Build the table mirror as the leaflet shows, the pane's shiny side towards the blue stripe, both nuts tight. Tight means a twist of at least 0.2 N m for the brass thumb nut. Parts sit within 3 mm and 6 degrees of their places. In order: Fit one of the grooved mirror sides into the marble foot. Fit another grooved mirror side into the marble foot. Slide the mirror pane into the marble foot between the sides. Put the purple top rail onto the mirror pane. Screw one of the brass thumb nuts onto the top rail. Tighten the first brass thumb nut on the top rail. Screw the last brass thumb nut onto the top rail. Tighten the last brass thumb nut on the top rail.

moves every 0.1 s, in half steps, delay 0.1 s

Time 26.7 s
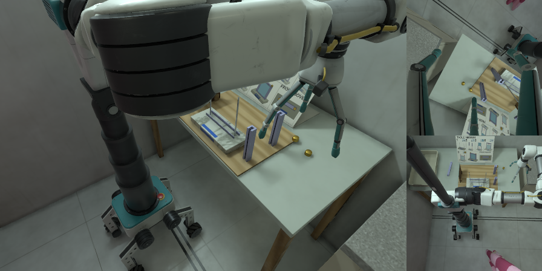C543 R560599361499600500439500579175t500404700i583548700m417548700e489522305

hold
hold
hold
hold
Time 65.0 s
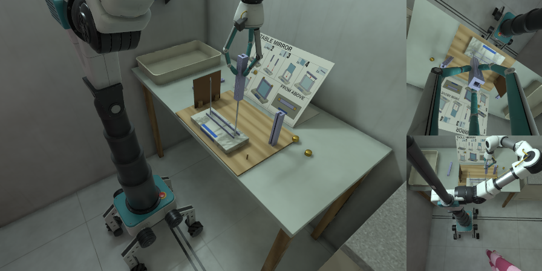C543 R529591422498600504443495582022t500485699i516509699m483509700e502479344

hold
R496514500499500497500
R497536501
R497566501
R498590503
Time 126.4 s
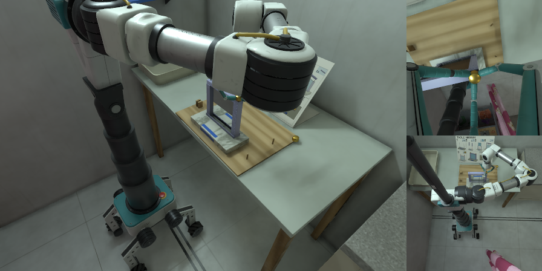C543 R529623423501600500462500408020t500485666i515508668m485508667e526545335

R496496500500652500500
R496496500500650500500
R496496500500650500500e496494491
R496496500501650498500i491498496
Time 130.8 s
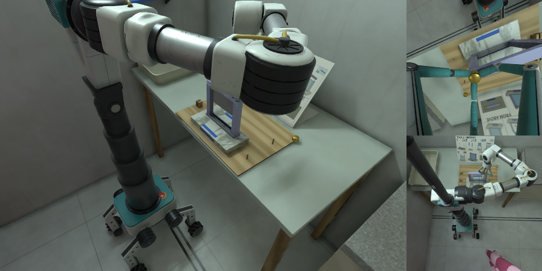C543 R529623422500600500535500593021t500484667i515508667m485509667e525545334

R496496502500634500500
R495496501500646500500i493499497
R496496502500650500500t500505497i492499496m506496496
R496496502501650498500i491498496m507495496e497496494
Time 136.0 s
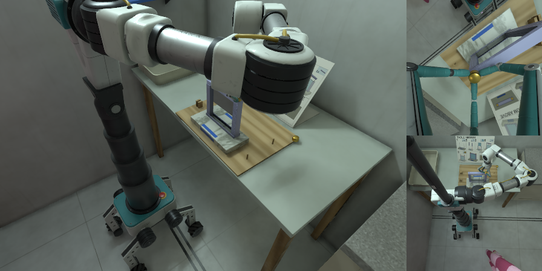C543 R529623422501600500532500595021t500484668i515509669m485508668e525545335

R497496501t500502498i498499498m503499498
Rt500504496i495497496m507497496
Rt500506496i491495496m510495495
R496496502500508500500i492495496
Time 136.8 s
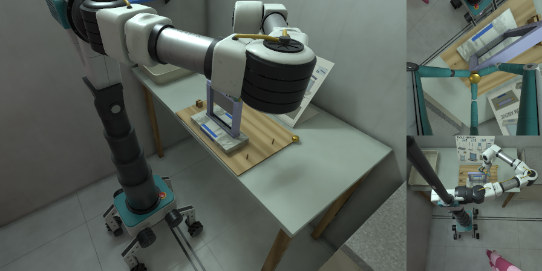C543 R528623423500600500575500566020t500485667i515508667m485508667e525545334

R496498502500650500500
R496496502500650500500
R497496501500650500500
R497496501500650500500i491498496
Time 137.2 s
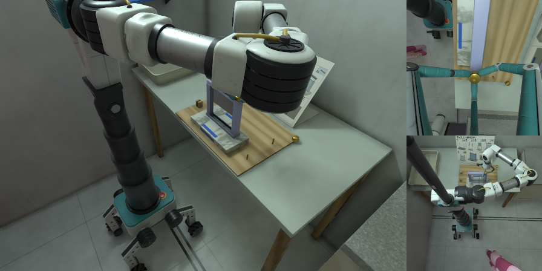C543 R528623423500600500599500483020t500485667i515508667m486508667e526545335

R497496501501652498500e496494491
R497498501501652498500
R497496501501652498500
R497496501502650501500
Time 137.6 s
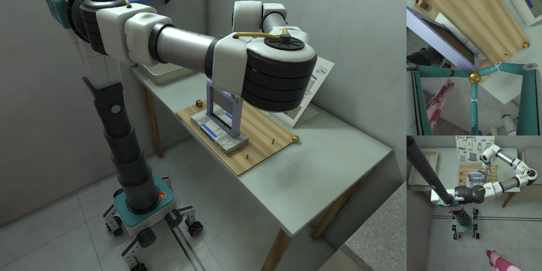C543 R529623423501600500557499418020t500485667i515508667m485508667e526545335

R498496499502650501500
R498496499502650501500
R498498499500650500500
R498498499500650500500e497496494
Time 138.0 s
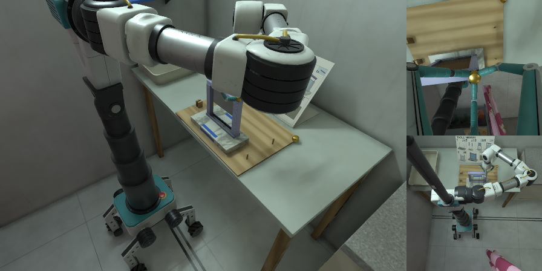C543 R529623423500600500472500404020t500485667i515508667m485508667e525545335

R497496498501650498500i491499496m508495495
R496496500501652498500
R496496500501652498500
R496496500502650501500
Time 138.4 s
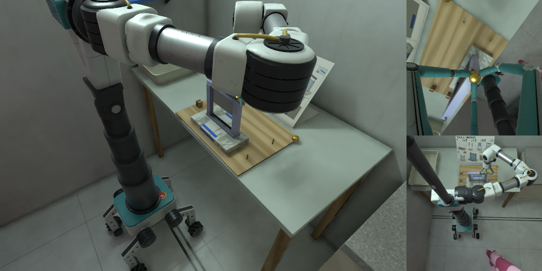C543 R529623423501600500407501462020t500485667i515508667m485508667e525545335

R496496500502650501500
R496496500500650500500e497496494
R496496500500652500500
R496496500500650500500
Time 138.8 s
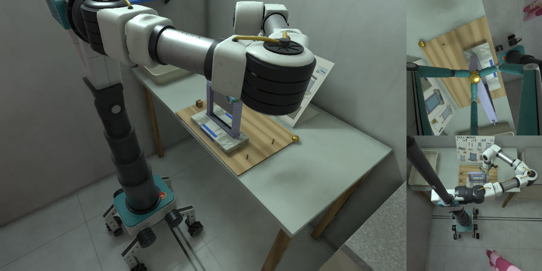C543 R529623422500600500413500549020t500485667i515508667m485508667e525545335

R495496501501650498500
R495496501501634498500t500504498i493499497m507497496
R496496502500552500500t500501499i498499499m503499499
R497496501500456500500t500499500i501500500m499500500
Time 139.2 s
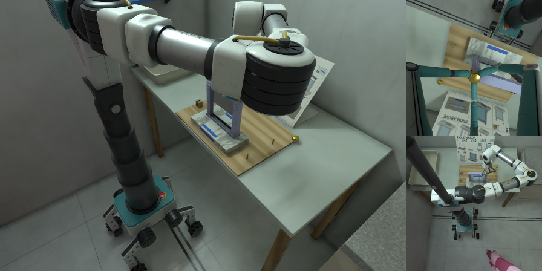C543 R529623422500600500465500594021t500484667i515509667m485508668e525546334

R499496502498384499500t500499500i501501500m499501500e497494494
R498496503498358499500t500498500i502501500m499501500
R496498502498352499500t500498500i502501500m498502500
R496498502500350500500t500497500i503501500m497502500
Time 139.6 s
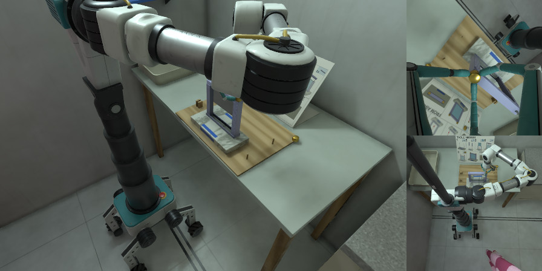C543 R529623423501600500413501549026t500482667i517510668m483509668e525545335

R497498501500350500500m498501500
R497498501500350500500t500498500
R497498501498350499500e497498494
R496498502498348499500
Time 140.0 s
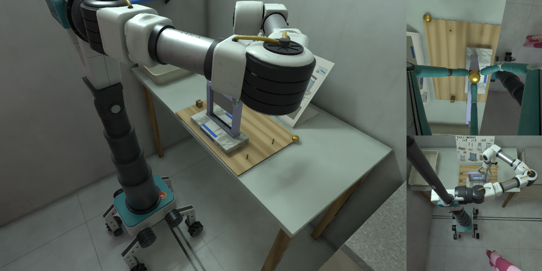C543 R529623423500600500412500452031t500479667i519511668m481511668e525546335

R496496502498348499500
R495498501500350500500t500499501
R496498500500350500500e495494493
R496498500500350500500t500499500
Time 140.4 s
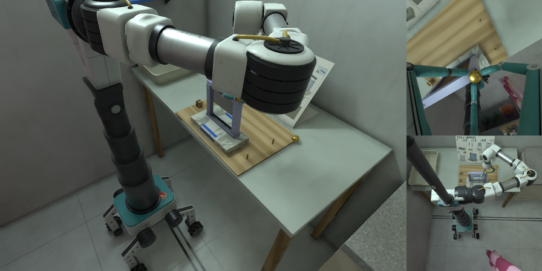C543 R529623423500600500483500401031t500478668i519511668m481511668e526545335

R496496500500350500500
R495498501500350500500
R496498500498350499500
R496498500498350499500
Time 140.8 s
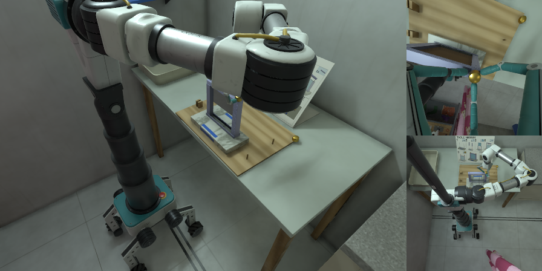C543 R528623423501600500566499425031t500478667i519511668m481511668e526545335

R496498500498350499500
R497496501500350500500e495494493
R497496501500350500500
R498496499500348500500
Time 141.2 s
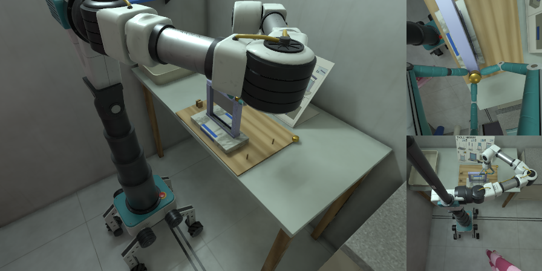C543 R528623423501600500600499505031t500478667i519511668m481511668e526545335

R497498498500348500500
R498498499498350499500t500503500i497499500m503499500
R497498501498350499500t500505500i495498500m505498500
R497498501498358499500t500505500m505498500e498496496
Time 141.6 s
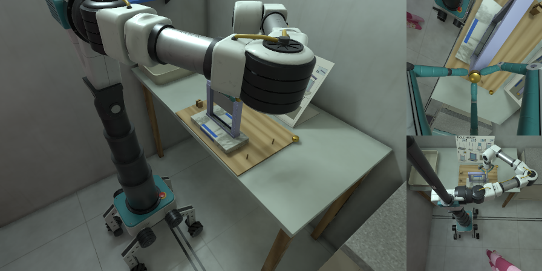C543 R529623422501600500567499574026t500481667i517510668m483510668e525545334

R497498501497398501500t500505500i496497500m505497500
Rt500505500i500499499m500500499
R497498501500482500500t500502499i497498498m503499498
R497498501t500503497i494497496m507497496
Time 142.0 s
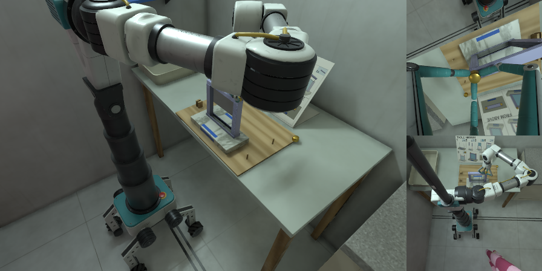C543 R529623422500600500528500596022t500484668i515509668m484509668e525544335

Rt500503497m508496496
Rm506497497
R497496501500508500500t500504497i493497497m507497496
R497496501500546500500t500508496i490495495m511494494
R496498502500590500500t500509495i488494494m513494493
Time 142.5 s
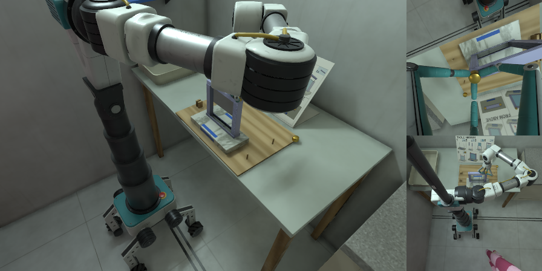C543 R529623422501600500531500595020t500484666i515509667m485508668e525544334

R496498502500622500500m512493493
R496496502500634500500
R497496501500638500500t500510495i486494493m514492492
R497496501500638500500t500511493i484493491m516491490e497496494
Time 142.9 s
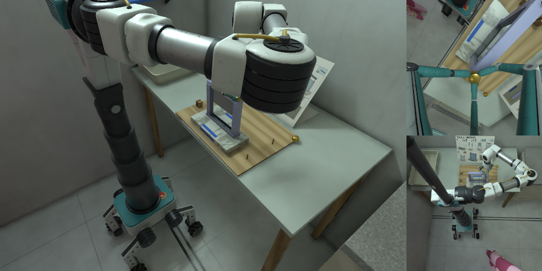C543 R528623423500600500590500545020t500485666i515508667m486508667e525545335

R497496501501638498500t500513492i482493490m517490489
R497496501501638498500
R497496501503638499500t500512493
R497496501502638501500
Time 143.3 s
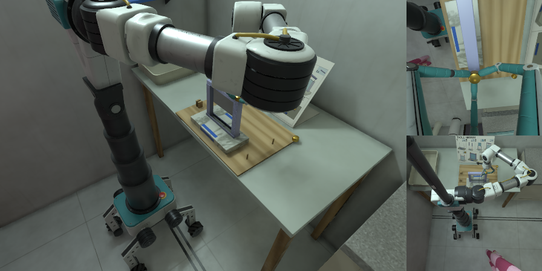C543 R528624423501600500597499474020t500485666i515508667m485508667e526545335

R497496501502638501500
R497496501502638501500e496498495
R497496501502638501500
R497496501502638501500
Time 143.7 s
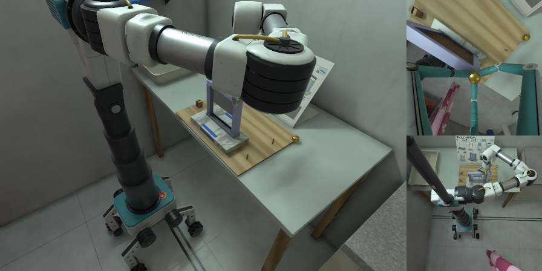C543 R529624423501600500538500407020t500485666i515508667m485508667e526545335

R497496501500640500500
R497496501500640500500
R497496501501638498500e496494491
R496496500501638498500
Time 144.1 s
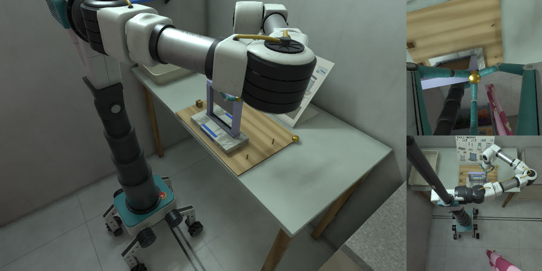C543 R529624423500600499467500406020t500485666i515508667m485508667e526545335

R496496500501638498500i481494490
R496496500503638499500t500508496i486497494m513493493
R496496500503638499500i485497493m514493492
R496496500501638498500i486498494m513493493
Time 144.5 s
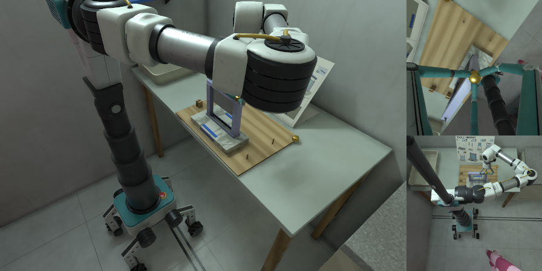C543 R529624423500600500408500460020t500485666i515508667m486509667e525545334

R496496500500638500500t500508496
R496496500500632500500t500509495i484497492m514491491e497494494
R496496500500602500500t500511494i481497491m515489490
R498496499501566498500t500512493i480496490m515486489
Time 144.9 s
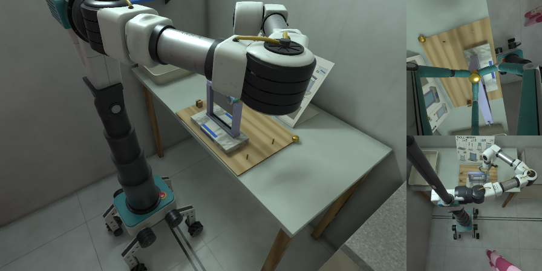C543 R529624423500600500407500537020t500485666i514509667m488512667e526545335

R497496498501538498500m513484489
R497496498501528498500
R497496498500524500500m512483489
R497496498500524500500
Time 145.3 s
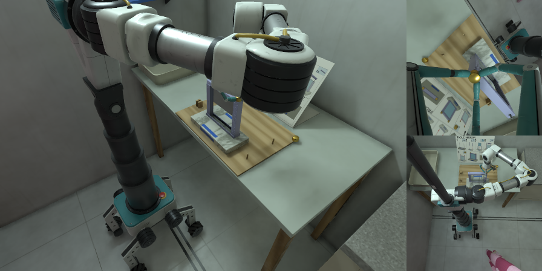C543 R529624423500600500420500561020t500485666i514508667m489513667e525545334

R497496498500524500500
R497496498499524497500i481496490m512481489
R497496498499524497500
R497496498500524500500
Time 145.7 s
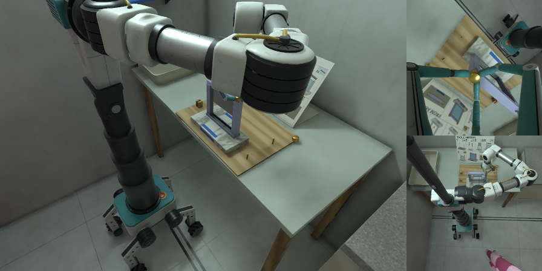C543 R529624423501600500429500571020t500485666i514508667m489513667e525545335

R497496498500526500500t500513492m511480489
R497496498500526500500
R497496498501526498500i481497490m510479489
R497496498501524498500
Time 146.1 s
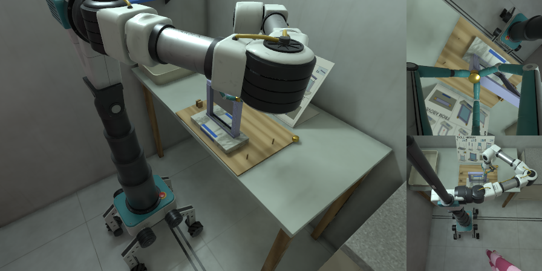C543 R529624423500600500439500579020t500484666i514508667m489513667e525545334

R497496498500526500500
R497496498498526499500i481498490m509477488
R497496498498526499500
R497496498499526497500
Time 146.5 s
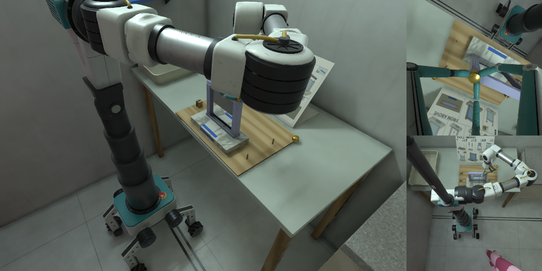C543 R529624423500600500450500587020t500484666i514509667m489513667e525545334

R497496498500526500500
R497496498500526500500
R497496498500526500500
R497496498501524498500i481499491m508476489
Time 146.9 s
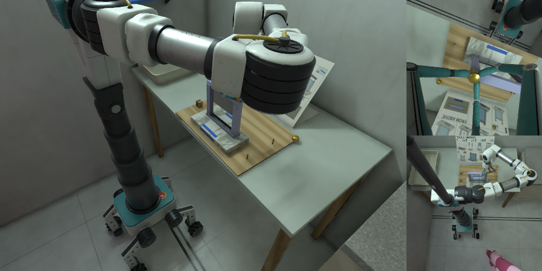C543 R528624423500600500464500593020t500484667i514508667m489514667e525546334

R498496499501518498500
hold
Ri485498492m510476488
hold
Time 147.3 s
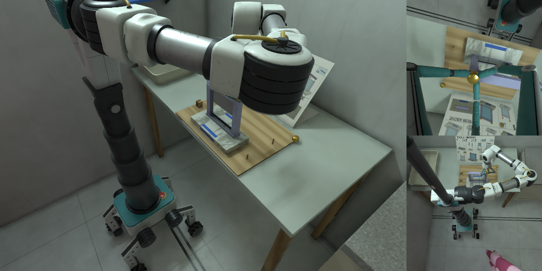C543 R528624423501600501471500596020t500484667i511509666m488513667e525546334

hold
R504496498498496499500t500507496i492499497m508491495
R504496498498490499500t500500501i499500500m501500500
Rt500499500i501500500m499500500
R500496500t500498500i501500500m498500500
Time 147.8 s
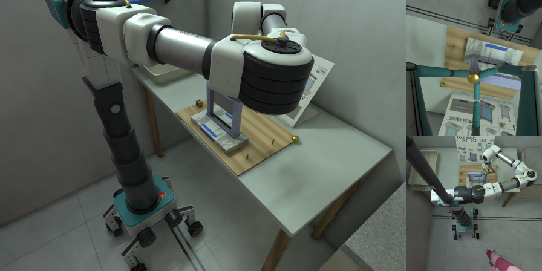C543 R528623422501600500467500594022t500483667i512510667m488515668e525546334

Rt500497499i501500499m497500500
Rt500497500i501501499m497501500
Rt500492500i509504499m492502499
Ri511504500m492500500
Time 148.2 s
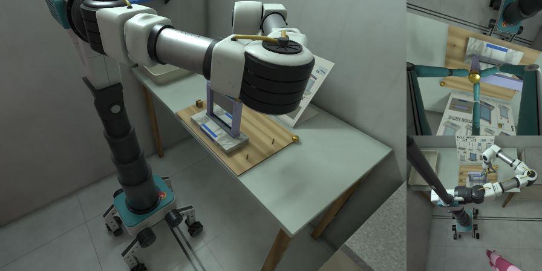C543 R529623422501600500467500594028t500479667i515512667m484515668e525546334

Rm494499500
R497482501i503500500m497498500
R497462501t500499501i500499501
R513448501
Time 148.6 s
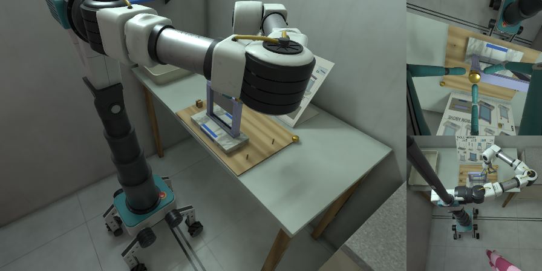C543 R529622422501600500467500594042t500473667i525515667m477514667e525545334

R536448502
R571468504i499500500
R601494505
R621522503500486500500e510502515
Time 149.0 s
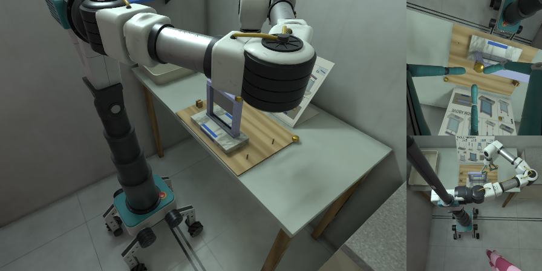C543 R539615423501600500467500594042t500472668i524514668m476514667e526544335

R628542502500464500500e512506519
R625558503500438500500e518508529
R621568503499416497500
R615578504499404497500
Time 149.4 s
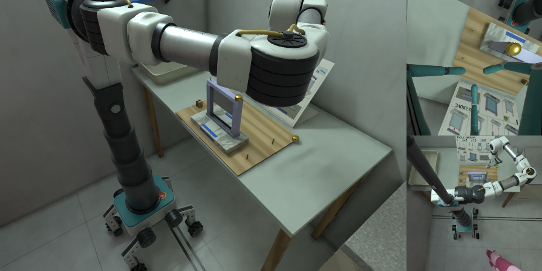C543 R559623423499600500446499584042t500472668i524514668m476514667e529545341

R612584502500396496500
R605592503501396498500
R598598501502394497500
R586606503502396497500
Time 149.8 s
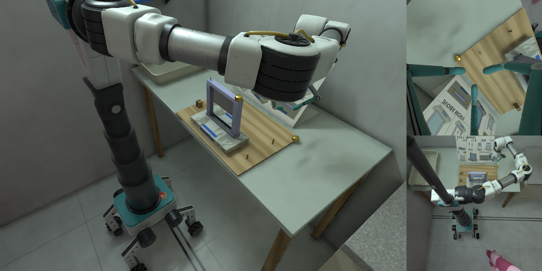C543 R581640424499600500405499531042t500472668i524514668m476514667e534551350

R572614502500396496500
R549610503500412496500
R527598502500432496500
R509568501500458496500
